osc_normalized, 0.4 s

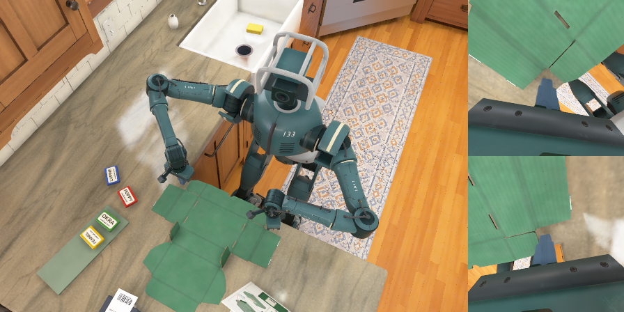R 402 -263 28, 0 0 -100, 6 -100 0, 0. L 377 140 28, 0 0 -100, -84 -54 0, 0. Base. Camera 916 343 1402, -45 -30 -84, -53 85 -2

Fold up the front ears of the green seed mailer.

[-0.055, -0.008, -0.124, 0.000, 0.000, 0.000, 0.99, -0.057, 0.002, -0.124, -0.003, -0.003, 0.017, 1.00, 0.000, 0.000, 0.000]
